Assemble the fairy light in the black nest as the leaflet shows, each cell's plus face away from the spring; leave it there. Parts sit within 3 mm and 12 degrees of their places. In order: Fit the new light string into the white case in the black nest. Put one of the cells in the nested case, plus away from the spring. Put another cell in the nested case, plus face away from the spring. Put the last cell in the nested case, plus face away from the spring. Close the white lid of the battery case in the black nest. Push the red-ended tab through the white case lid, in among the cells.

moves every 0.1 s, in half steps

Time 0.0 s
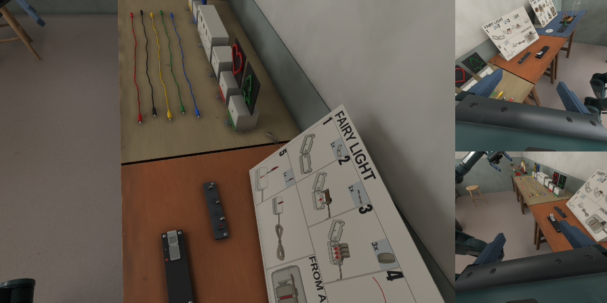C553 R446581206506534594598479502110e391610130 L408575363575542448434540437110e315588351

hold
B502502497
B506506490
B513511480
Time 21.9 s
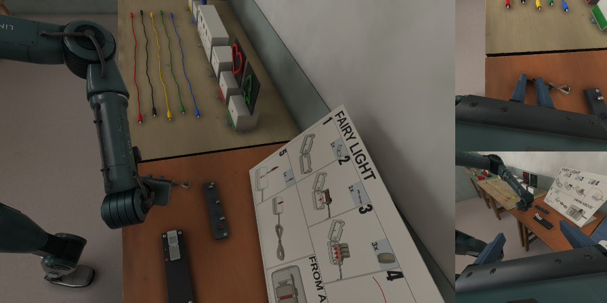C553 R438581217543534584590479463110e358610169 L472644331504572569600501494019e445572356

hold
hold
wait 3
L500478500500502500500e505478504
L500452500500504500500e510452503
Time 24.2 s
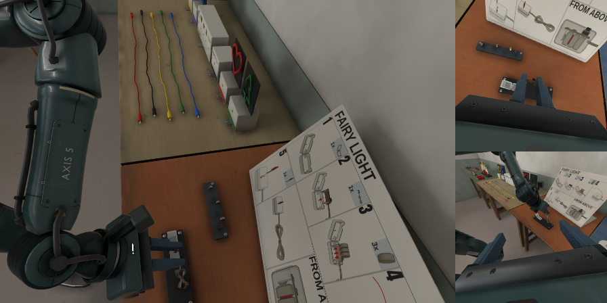C553 R438581217543534584590479463110e357610168 L493625280567571520528500404019e451547334

L489564546
L493546530
L497532515
L499522504
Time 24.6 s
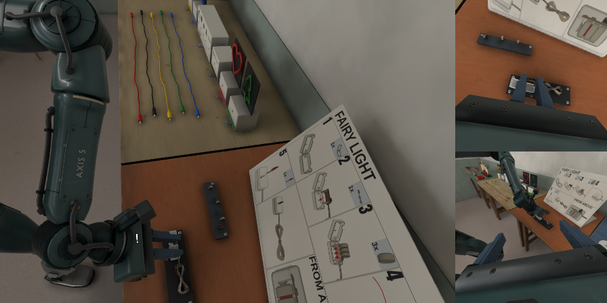C553 R438581217543534584590479463110e357610168 L492634286567572519527500404019e451553338

hold
L500504500
hold
hold
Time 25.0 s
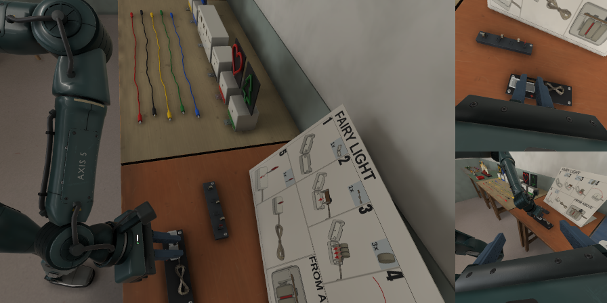C553 R438581217543534584590479463110e357610168 L492635286567572519527500404019e451554338

hold
L495508496
L493518492
L495518494
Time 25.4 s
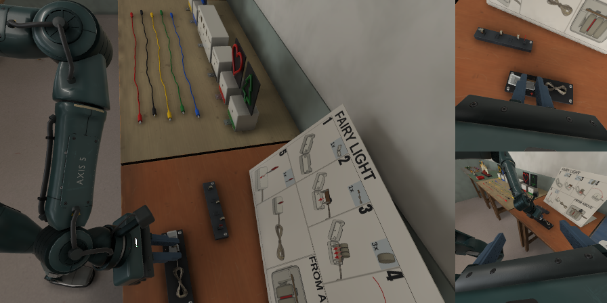C553 R438581217543534584590479463110e357610168 L491637285567572519528500404019e451556337

L498512499
L498508499
L498506499
L499504502
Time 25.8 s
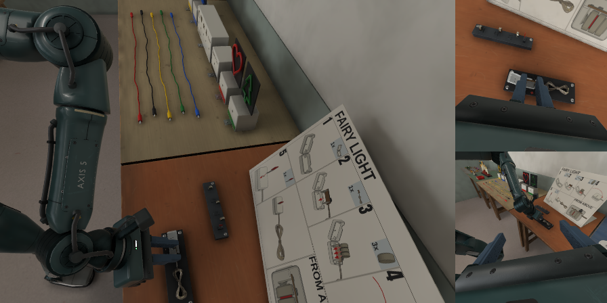C553 R438581217543534584590479463110e357610168 L491639285567572519527500404019e451557336

L499502504
L498502503
hold
L497502500
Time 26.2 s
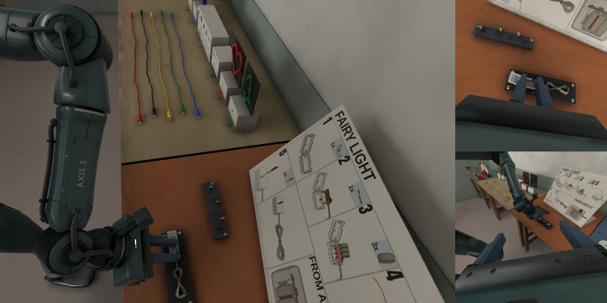C553 R438581217543534584590479463110e357610168 L491639285567571519528500404019e451557336

L497502498
L498502499
L498504499
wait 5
L500502500
L500500500e501492496
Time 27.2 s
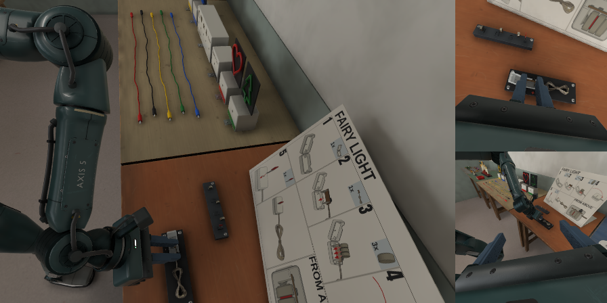C553 R438581217543534584590479463110e357610168 L491639285567571519528500404019e451557336

L501500498
L502502497
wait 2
L500502500
L499502502
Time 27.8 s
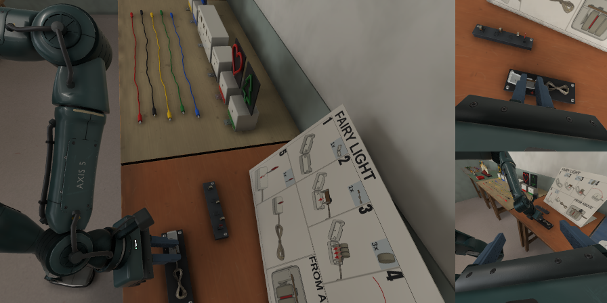C553 R438581217543534584590479463110e358610168 L491639285567571519528500404019e451556335

L499502504
hold
L499502504
hold
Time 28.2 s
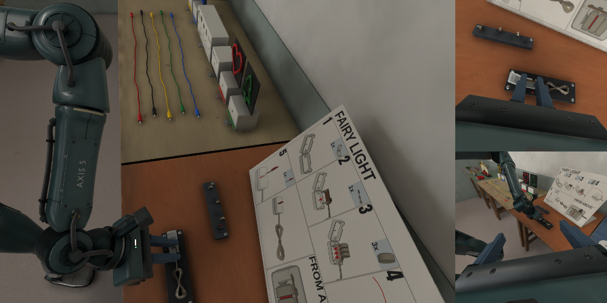C553 R438581217543534584590479463110e358610168 L491639285567571519527500404019e451556336

L499502502
L500502500
L498502499
hold
hold
L498504499
L500504500
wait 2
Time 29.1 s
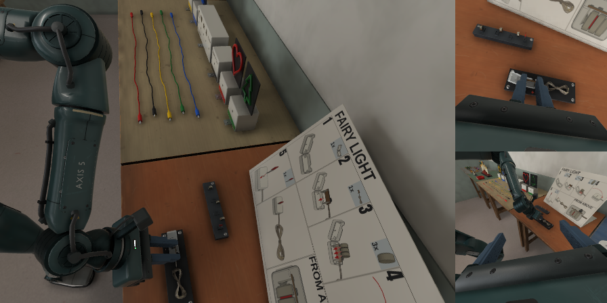C553 R438581217543534584590479463110e358610168 L490639285567571519528500404019e451556335

hold
hold
L502502501
L502500501
L502502504
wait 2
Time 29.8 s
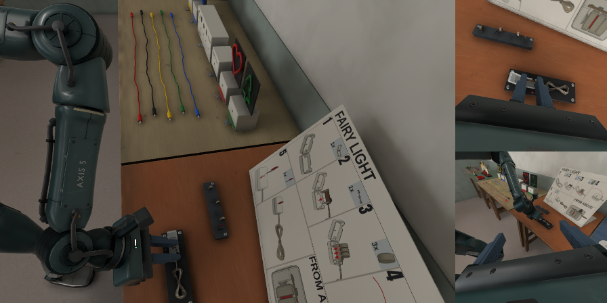C553 R438581217543534584590479463110e358611168 L491639285567572519527500404019e451556336

L500502503
hold
L502502501
L501502498
L502502497
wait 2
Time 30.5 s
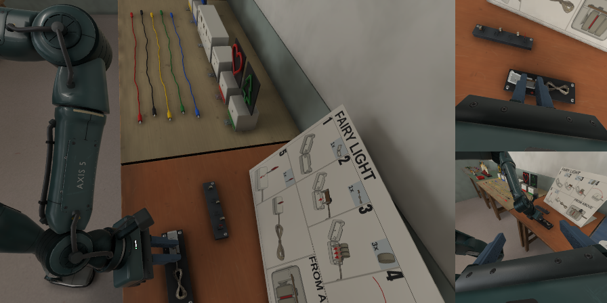C553 R438581217543534584590479463110e358610168 L491639285567571520528500404019e451556335

L500502500
L499502502
L496502502
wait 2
L500504500
hold
L502504501
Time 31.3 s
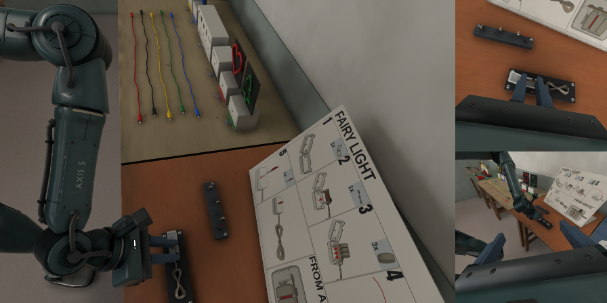C553 R438581217543534584590479463110e358610168 L490639285567571519527500404019e451556336

hold
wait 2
L500500500498502503500
L500498500495504504500
L502498501
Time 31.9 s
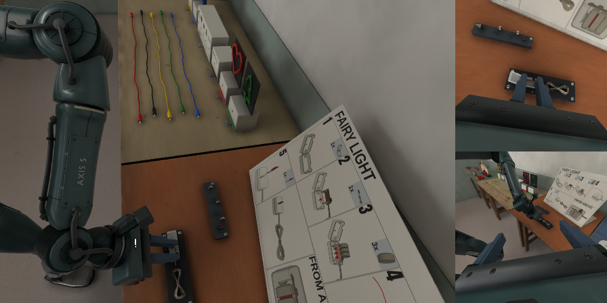C553 R438581217543534584590479463110e358611168 L490639285566573517526499403019e451556337

L504498501
L504500501
L502502501
hold
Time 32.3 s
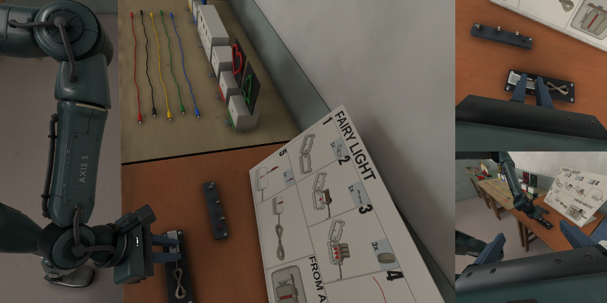C553 R438581217543534584590479463110e358611168 L491639285567573516526498403019e451556338

L500500503
L500500503
L499500502
L497502500
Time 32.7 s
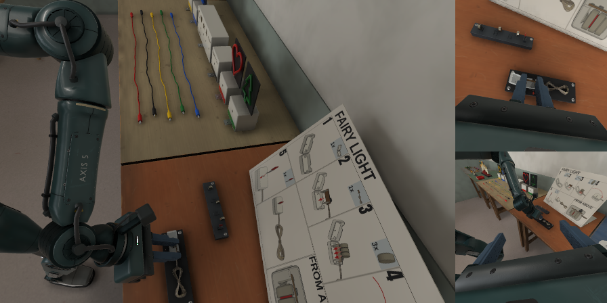C553 R438581217543534584590479463110e358610168 L491639286567573516526498403019e451556338

L497502498
L498502499
L498504499
hold
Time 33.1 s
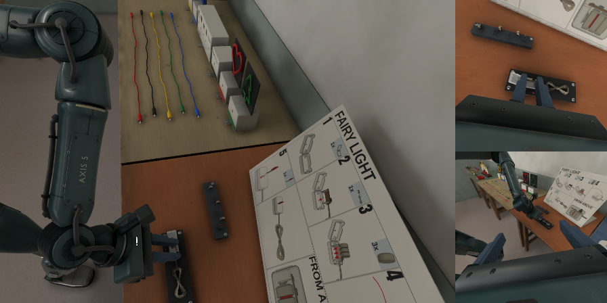C553 R438581217543534584590479463110e358610168 L491639286567573517526498403019e451556338

hold
hold
hold
hold
L500500500
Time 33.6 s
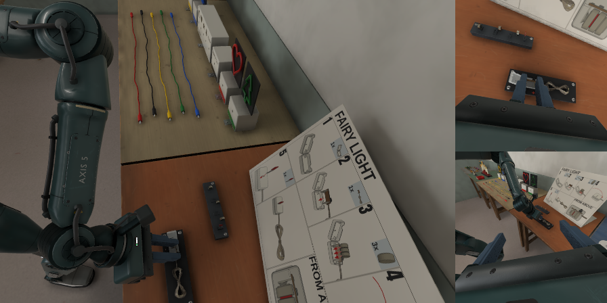C553 R438581217543534584590479463110e358610168 L491639285567572517526498403019e451556338

L500500500500500503510
L500498500499500502506
L499500502500500500500
hold
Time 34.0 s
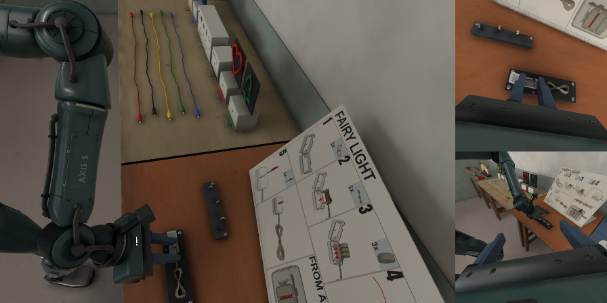C553 R438581217543534584590479463110e358611168 L490639285566573516526498403025e451556338

L502496501
L505476506
L511456518501500498488
L528460550502500497500
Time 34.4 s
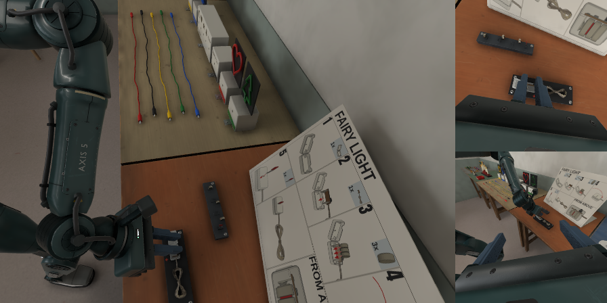C553 R438581217543534584590479463110e358611168 L492633288567572517525499403013e451553340

L547476581502500494500
L555494597503500492500e484504583
L553508593503500492500e483514574
Re497500500 L542516575502500494500e482522559
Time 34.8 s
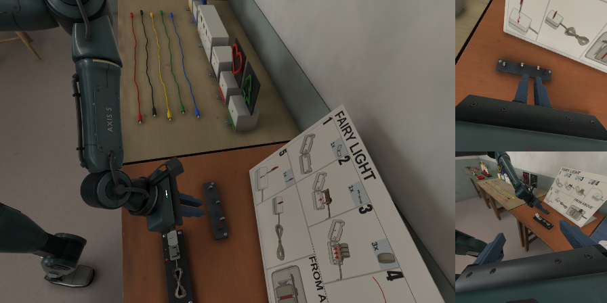C553 R438581217543534584590479463110e357610169 L503632308571568518526500403013e448552356

L529514551e485528541
L518510533502500497500e489518529
L512506521
L506502509
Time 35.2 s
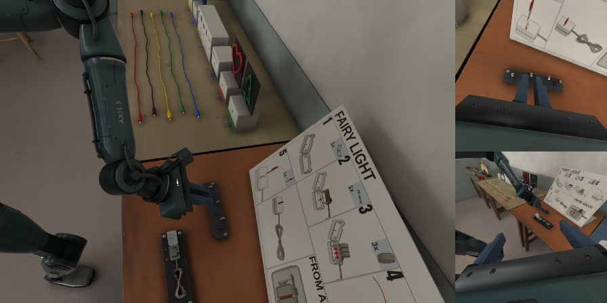C553 R438581217543534584590479463110e358611168 L507634315572567519526500403013e445556363

hold
hold
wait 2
L513508502498500499500
L526518502
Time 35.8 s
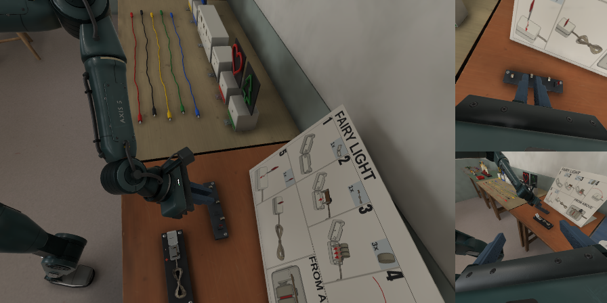C553 R438581217543534584590479463110e358610168 L508635316572567519526500403013e445556363

L528522503498500499500
L523520502498500499500
L518514503
L510510503
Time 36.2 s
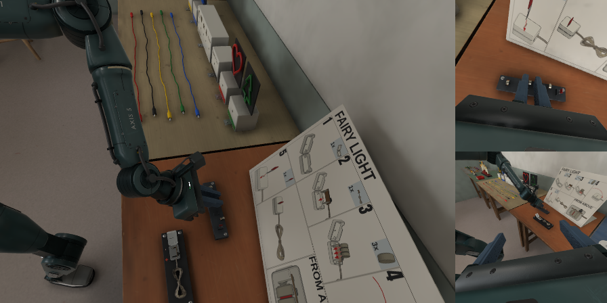C553 R438581217543534584590479463110e358610168 L513639316573566518526499403013e446559360

L504506501
L502502501
hold
L500500500500500500487
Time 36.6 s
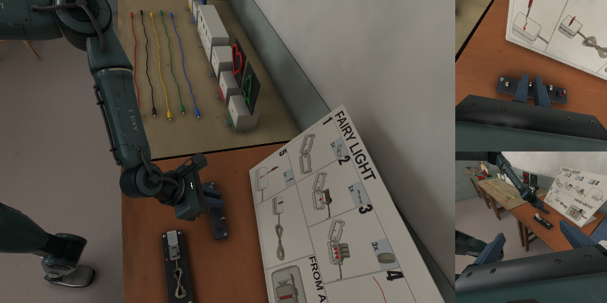C553 R438581217543534584590479463110e358610168 L514640316573566518526499403013e446560360

hold
hold
hold
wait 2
L495482494
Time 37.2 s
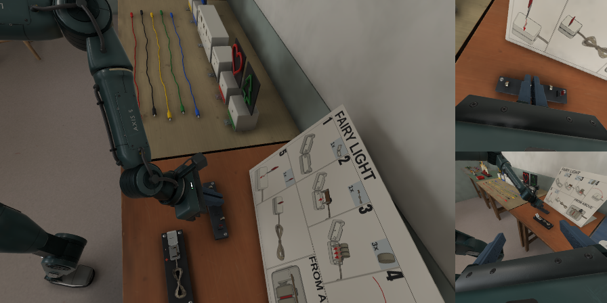C553 R438581217543534584590479463110e358610168 L514640316573566518526499403005e446560360

L487464483499500502500
L471462459
L453474436500500503500
L442486420499500504500
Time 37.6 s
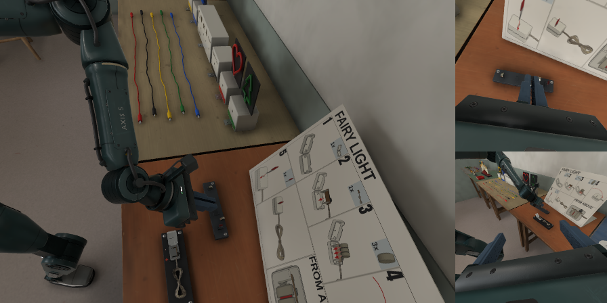C553 R438581217543534584590479463110e358610168 L508633308572567518526498403005e447556358

L439492418499500504500e516498445
L442502423499500504500
L448508429499500504500
L460510446
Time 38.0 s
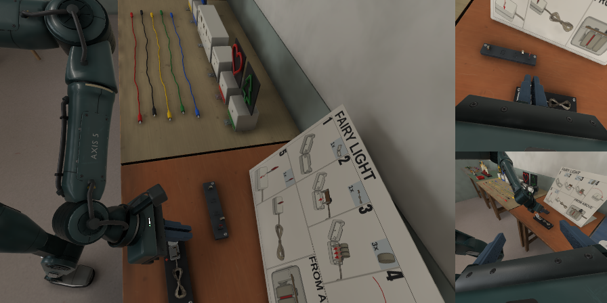C553 R438581217543534584590479463110e357610168 L495633291569570517526499403005e450558346

L473506463500500503500
L483504475
L491504486
L496502492
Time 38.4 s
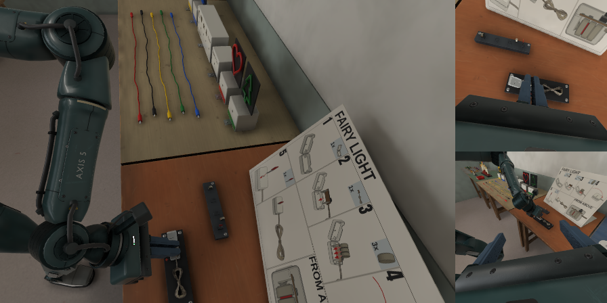C553 R438581217543534584590479463110e357610168 L491634285568571518526499403005e450560341

hold
L500500500
hold
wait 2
L500508500
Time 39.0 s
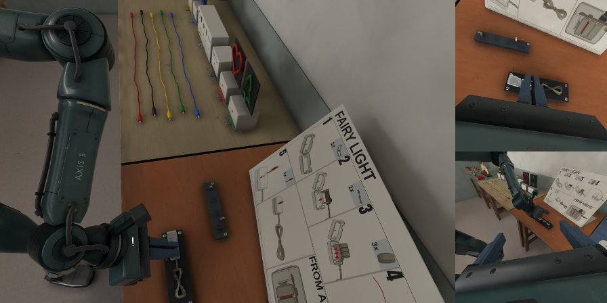C553 R438581217543534584590479463110e357610168 L491634284568571518526499403005e450560341

L502514501
L503516500
L501514498
L500512500
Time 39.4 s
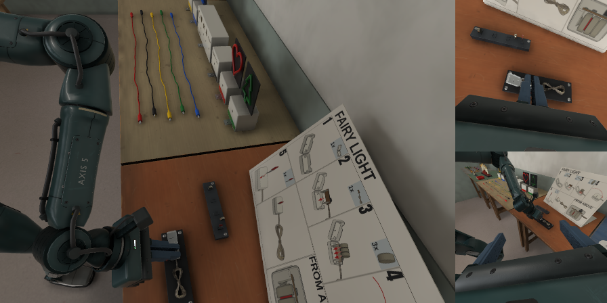C553 R438581217543534584590479463110e357610168 L491638284568571518526499403005e450562340

L499508502
hold
hold
L500500500
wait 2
L500500500500500500510
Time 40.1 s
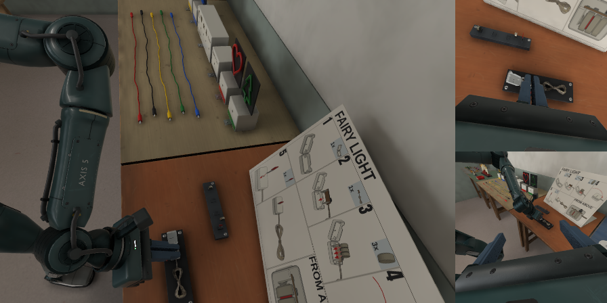C553 R438581217543534584590479463110e357610168 L491638284568571518526499403005e450562340

L500500500500500500509
hold
hold
L502490504
